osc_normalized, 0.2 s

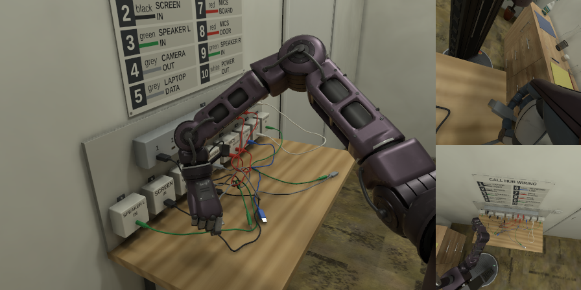R 360 -377 982, 8 -23 -97, -16 96 -24, 5, tips 12 27 90, 15 51 92, 5 38 51, -8 37 46, -19 36 42. Base. Camera 447 191 1422, -18 -90 -40, -97 22 -5

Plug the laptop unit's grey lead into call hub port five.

[0.000, 0.000, 0.000, 0.000, 0.000, 0.000, 1.00, 0.000, 0.000, 0.000, 0.000, 0.000, 0.000, 0.000, 0.000, 0.008, 0.000, 0.000, 0.000, 0.005, -0.001, 0.008, 0.000, 0.000, 0.000]
